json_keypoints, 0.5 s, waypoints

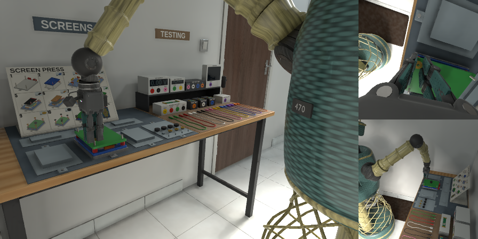R 688 -316 75, 0 0 -100, 58 -82 0, 15. Base. Camera 487 412 349, -10 -95 -29, -99 10 3
{"arm": {"points": [687.8, -316.4, 195.4, 677.5, -301.7, 75.4, 697.8, -330.6, 75.3]}, "base": [0.0, 0.0, 0.000]}

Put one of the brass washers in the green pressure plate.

{"arm": {"points": [688.2, -316.0, 187.2, 679.0, -302.8, 67.2, 697.2, -328.7, 67.2]}}
